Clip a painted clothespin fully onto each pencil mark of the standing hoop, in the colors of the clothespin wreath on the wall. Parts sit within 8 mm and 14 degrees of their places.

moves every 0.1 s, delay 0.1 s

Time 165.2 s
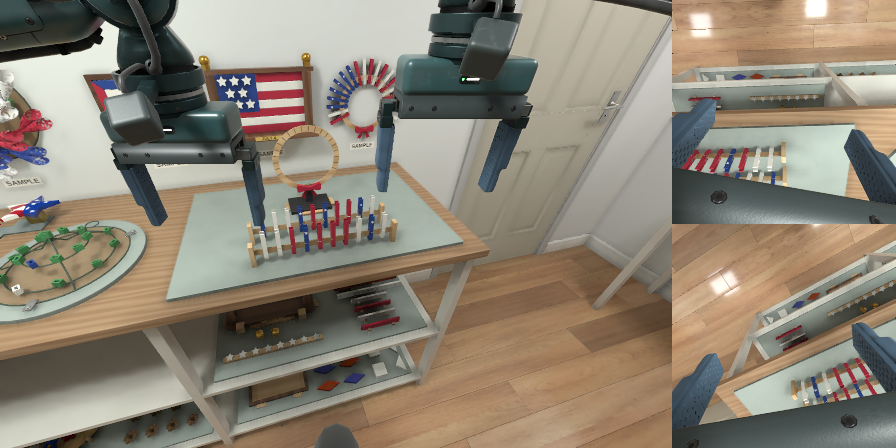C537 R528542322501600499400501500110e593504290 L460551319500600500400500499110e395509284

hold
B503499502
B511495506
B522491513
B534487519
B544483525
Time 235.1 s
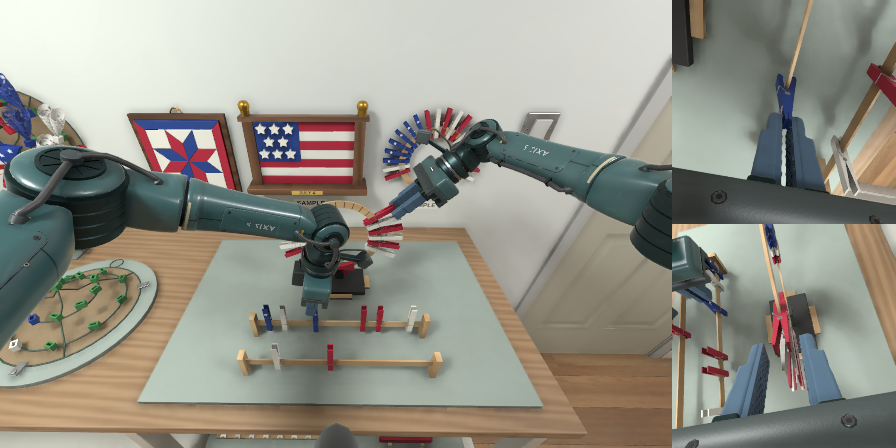C537 R531587376431572499500500600028e589542305 L485623340482598501500501400006e432538310

R502489469500500489500e525474482 L494455508500500493500
R481502460500500486500 L489456514500500487500
R466511458500500484500 L483459521499500484500
R462515460500500484500 L482462524499500483500
R461516462499500485500 L483464527500500483500
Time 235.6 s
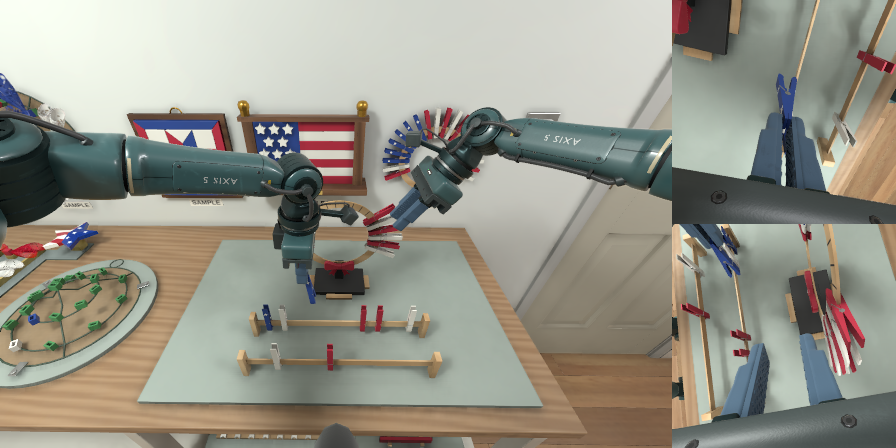C537 R527585360447585500500500600028e598530299 L481602345499600501500501400006e420529306

R461518464499500485500 L483465529500500484500
R460519465500500484500e462477512 L483466531500500484500
R460520467500500485500e454477512 L484467533500500483500
R460521468499500485500e448483512 L486468536500500483500
R460522468499500485500 L488471537500500483500
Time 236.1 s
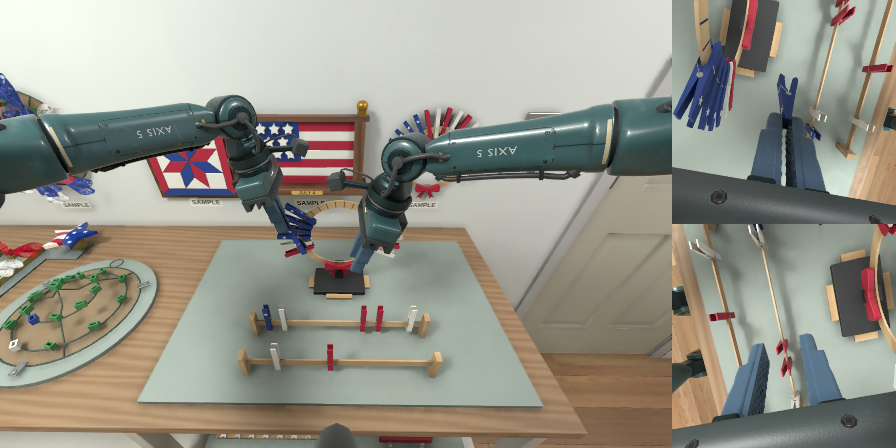C537 R507595341473596500500500600028e582519304 L471583361529596500500500400006e408530302

R459523470500501485500 L495480538500500485500
R460523471500501485500 L500489534500500487500
R460525471499500485500 L503495521500500492500
R461526472499500485500
R466527475500500486500e442525496
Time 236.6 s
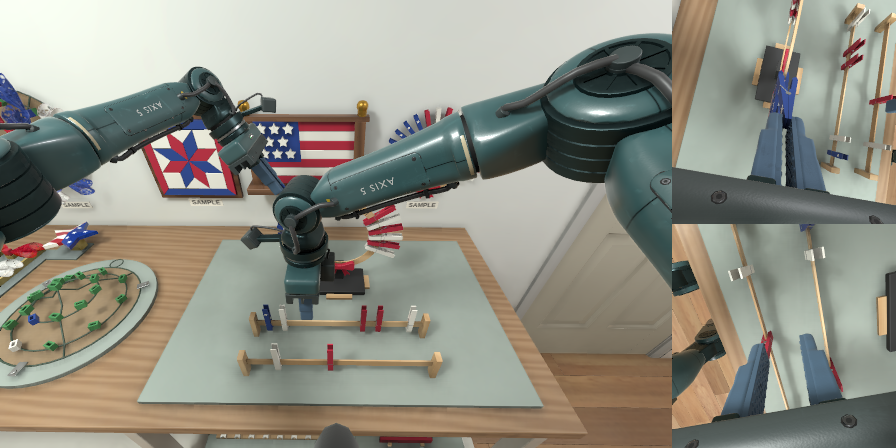C537 R486607325501600499501501600028e548518307 L469573377552585500500500400006e417534306

R473525481500500489500e458534498
R484516490500500494500
R495506497
L500500500
hold
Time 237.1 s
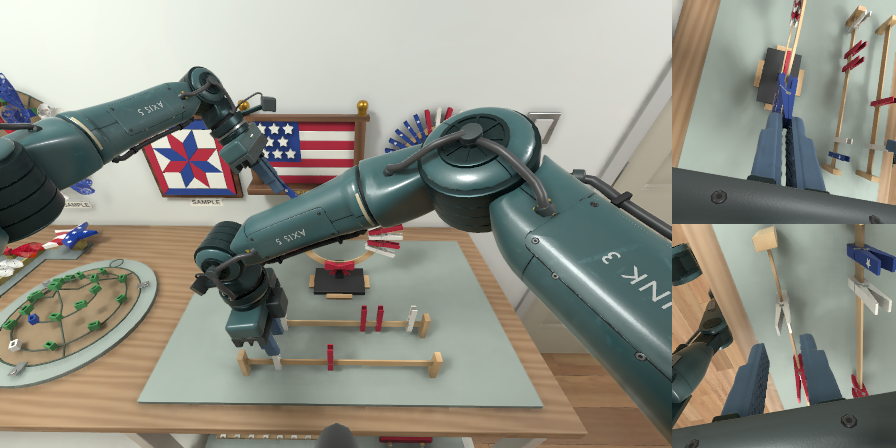C537 R474617317518598499501500600028e529529305 L469573377552585500500500400006e417534306

R500500501 L500501500
R500504502 L502503500
R501508502e501511503 L505506499
R501511501e503515504 L509509499
R500510501e502513503 L511512500
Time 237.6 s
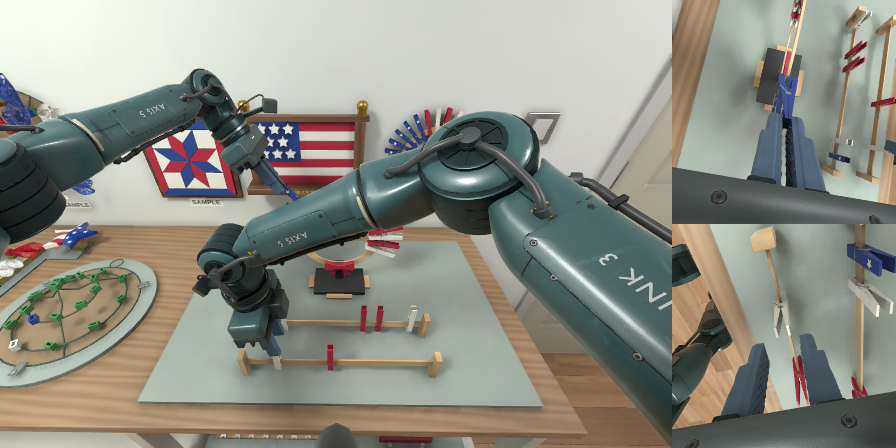C537 R474619318518598500501500600028e530530306 L470574377552585500500500400006e417535307

R500509501e500511502 L512513500
R500508500e501511502 L512513500
R500506500e503510502 L508509500
R500504500e503509502 L504505500
L502502500
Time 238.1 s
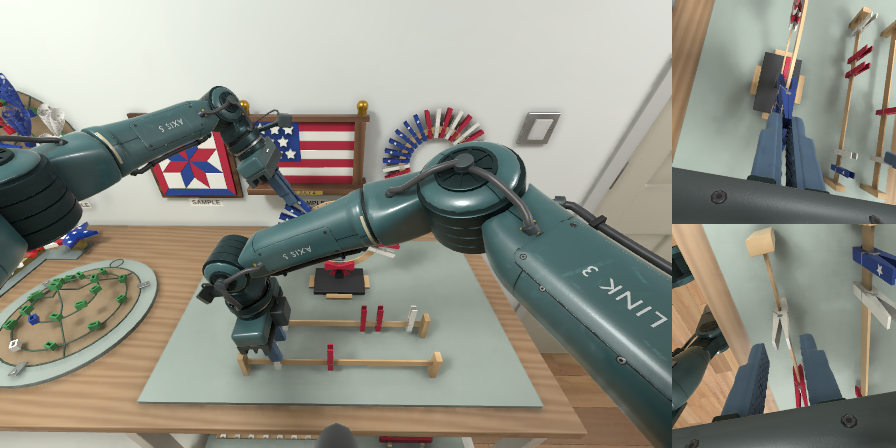C537 R474623318517598500501500600028e531537307 L475581377552586500500500400006e419538308

hold
L502502500500500500500
R501500501500500499472 L502502500500500500522
hold
hold
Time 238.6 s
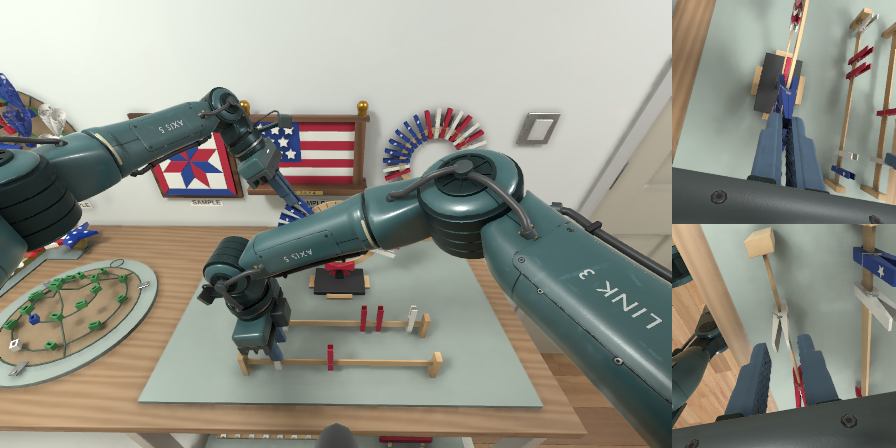C537 R475624318518598500501500600020e531538308 L475581378552585500500500400013e419538308

hold
hold
hold
R500497500
R500480500500500501500
R501461501500500502500
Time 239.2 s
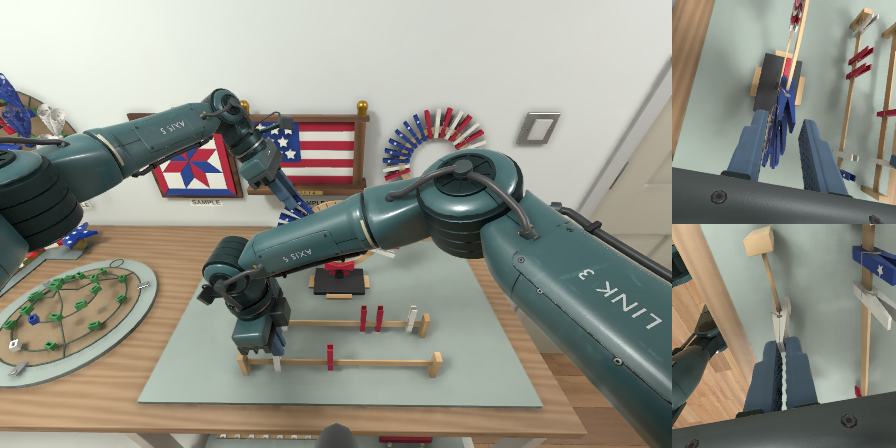C537 R475623318518598500501500600006e531538307 L476581377552585500500500400028e419538308

R507453507500500505500
R515454513500500509500
R524460520500500511500
R529467526500500511500 L499498500
R533473529500500511500 L490491496500500502500
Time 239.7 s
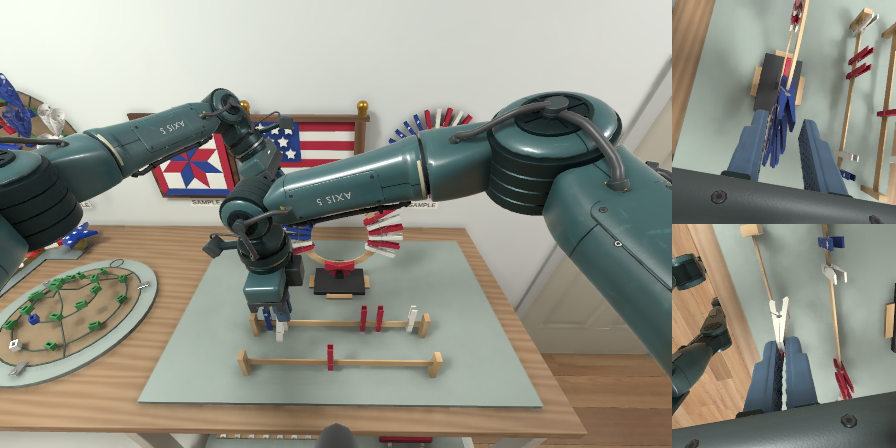C537 R480602323506600500501500600006e547525309 L476581377552585500500500400028e419538308

R535476531500500511500 L480485490500500505500
R535478531500500510500 L481498479500500510500
R536481532500500510500 L487516469500500514500
R537483532500500511500 L490528465500500516500
R538484533500500511500 L490529465500500516500e482493490
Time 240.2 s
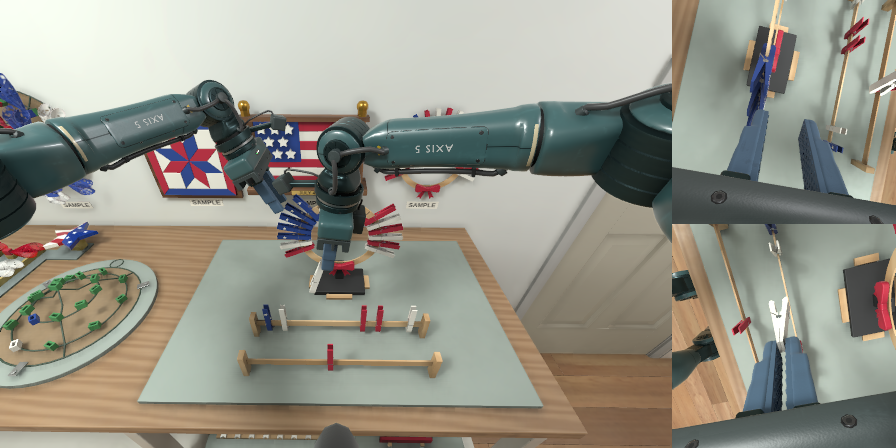C537 R498589339486599500501500600006e572524308 L469581369540592500500500400028e410534304

R537484533500500511500 L490530466500500516500e488491492
R536485534500500511500 L490530467500500516500
R537485534500500511500 L489531468500500516500
R537485534500500511500 L489532469500500516500
R536486535500500510500 L489535471500500516500
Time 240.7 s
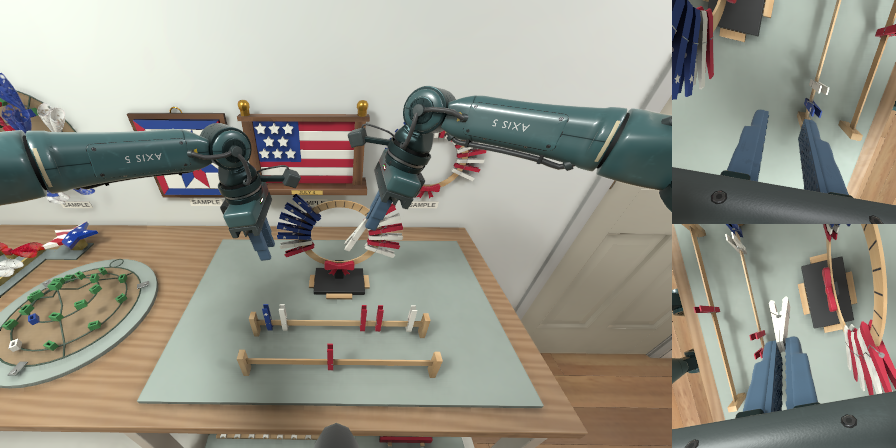C537 R518580357466594500501501600006e588529304 L463597352512599501501501400028e403530299

R533487535501500510500 L491536475500500516500
R525490534501500510500 L494535483499500515500
R516493531500500509500 L496531490499500512500
R507497520500500505500 L498519495500500507500
hold
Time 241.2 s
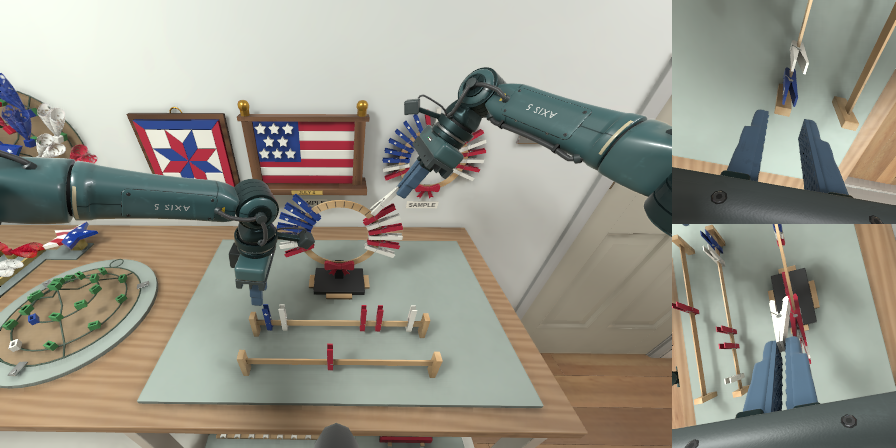C537 R532574375449586499500501600006e586534305 L459614340485599501501501400028e408533303

hold
L500499500
L500501501
R498503500 L500505501
R495506500 L500509500
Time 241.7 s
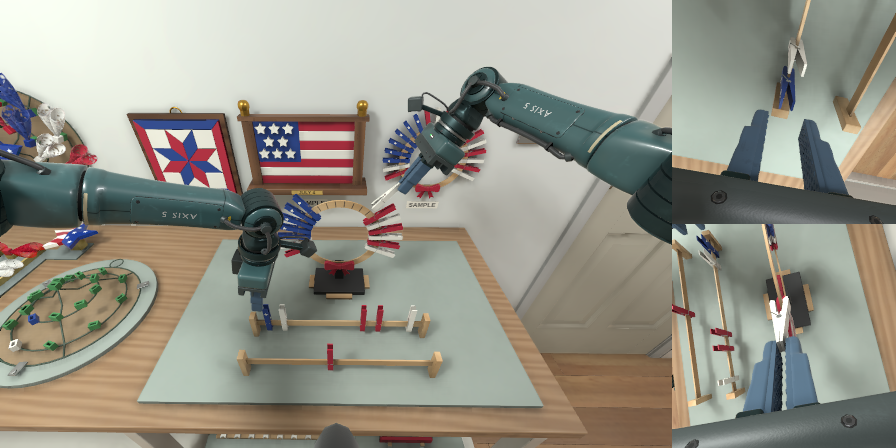C537 R533574377448585500500500600006e585535306 L459616340483598501501501400028e410533303

R492510500 L500510500500501500500
R489512500 L500510500
R488513500 L500510500
R488513500 L500508499
R492510500 L500506500
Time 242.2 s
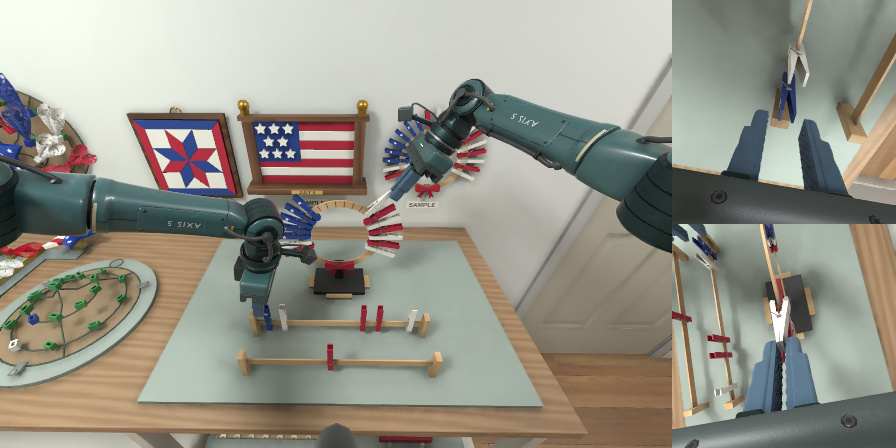C537 R529579377448585500501500600006e584537307 L459621340483598501500501400028e410536304

R495505500 L500504500
Re500497499
hold
R499501500
R499501500500500500522 L500500500500500500472
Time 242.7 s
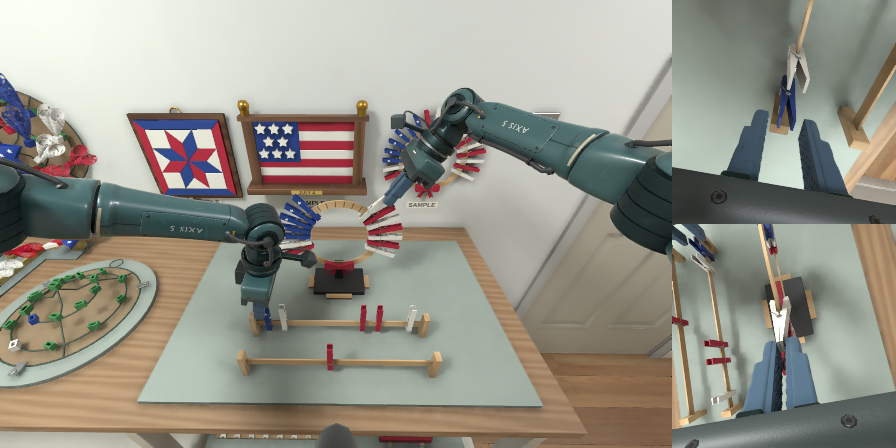C537 R526581377448585500501500600006e583537307 L459623340483598501500501400028e410537304

hold
hold
hold
hold
hold
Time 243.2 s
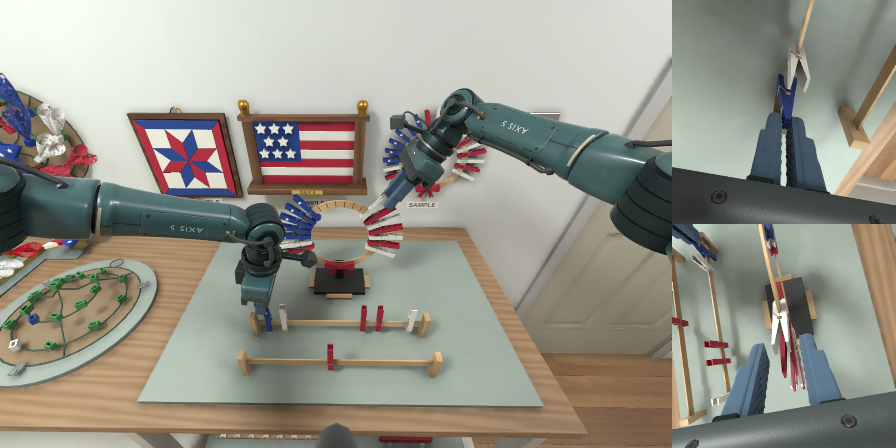C537 R526581376448585500501500600028e583537307 L459623340483598501500501400006e411537304

R502498500 L500497500
R510490495500500498500 L500481500
R517484489500500495500 L501463502e498477496
R514495477500500490500 L505453509500500498500e499477496
R504512466500500486500 L509453517499500496500e502481497
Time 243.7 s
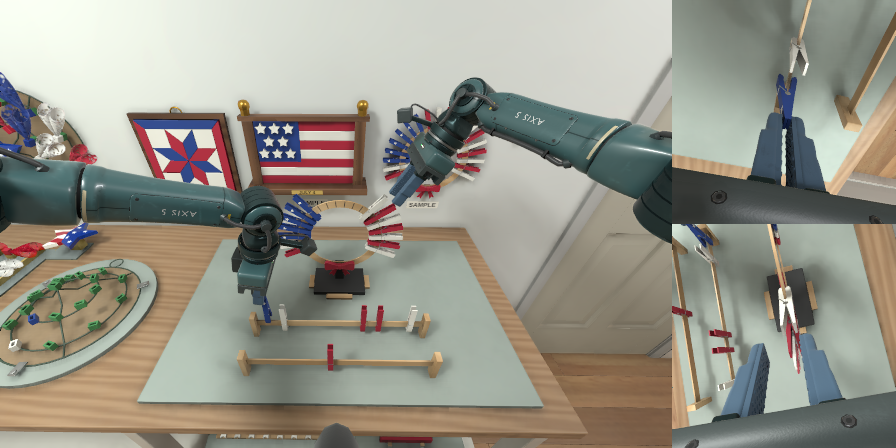C537 R531578373452588500501500600028e586535306 L460613341483599501500501400006e410533303

R497524464500500484500 L511455523499499492500
R495528467499500484500 L513456526500499489500
R495531469499500484500 L514457528500500487500
R494533470500500484500 L514458529500500486500
R494534471500500484500 L514459530500500486500
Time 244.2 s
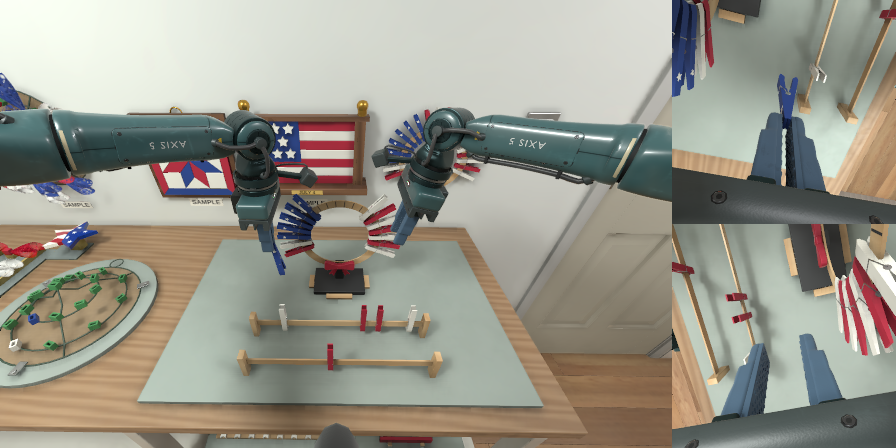C537 R529591355479598500501500600028e593531302 L466589354501600500500500400006e411526302

R494534473499500484500 L514459531500500486500
R493536474499500484500 L514461533500500486500
R493537477500499484500e474500511 L514465535500500487500
R495536482500499485500e473504511 L514477536501500488500
R496531487500500488500e475508510 L513490533501499489500
